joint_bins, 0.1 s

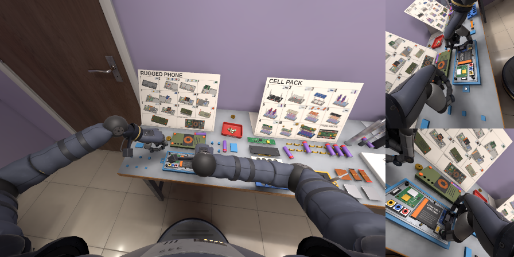R joints 43 23 -79 121 8 -102 86, 422 -28 809, 4 1 -100, 99 -11 4, 19, tips 17 23 107, 17 71 107, 7 43 74, -9 40 65, -22 39 59. L joints 43 55 -58 114 76 -57 -20, 452 155 842, 0 -1 -100, -39 92 0, 0, tips 17 -39 106, 19 -51 108, 6 -43 68, -10 -41 60, -21 -40 55. Torso joints 672. Base. Head 0 50. Camera 127 0 1379, 65 0 -76, 0 -100 0

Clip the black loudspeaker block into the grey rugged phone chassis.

128 128 130 127 130 127 128 37 128 128 128 128 128 128 128 128 128 128 128 128 128 128 128 128 128 128 128 128 128 128 0 128 128 128 128 128 128 128 128 128 128 128 128 128 128 128 128 128 128 128 128 128
